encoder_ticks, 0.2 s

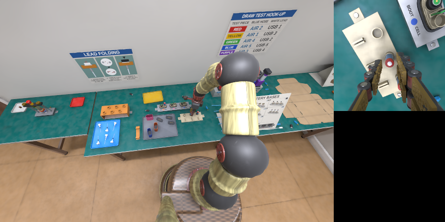R joints 2 21 36 95 0 27 104, 554 -12 50, 0 0 -100, 96 -27 0, 28. Torso joints 255. Base. Camera 46 192 930, 51 0 -86, 1 -100 0
2065,2290,2463,3129,2054,2353,3229,28,255,0,0,2048

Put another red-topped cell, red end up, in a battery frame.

2064,2290,2463,3129,2052,2354,3231,8,255,0,0,2048
